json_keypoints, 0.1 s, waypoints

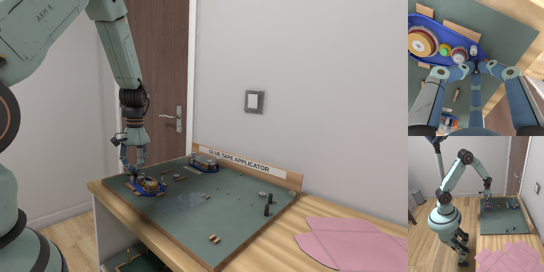R 380 239 65, -1 0 -100, 18 98 0, 6, tips 0 -11 146, 10 6 146, -9 5 146. Base. Camera 15 -418 357, 72 66 -23, 68 -73 4
{"arm": {"points": [381.5, 238.6, 184.7, 377.9, 225.7, 64.7, 382.6, 251.4, 64.6], "thumb": [0.0, -11.0, 146.0], "index": [10.0, 6.1, 145.7], "middle": [-9.1, 5.1, 145.9]}, "base": [0.0, 0.0, 0.000]}

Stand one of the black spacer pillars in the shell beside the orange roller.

{"arm": {"points": [381.6, 238.9, 174.4, 378.3, 228.6, 54.5, 382.1, 248.3, 54.3], "thumb": [0.0, -1.0, 140.7], "index": [-2.9, -1.5, 137.5], "middle": [2.9, -1.9, 139.0]}, "base": [-0.1, -0.5, 0.001]}
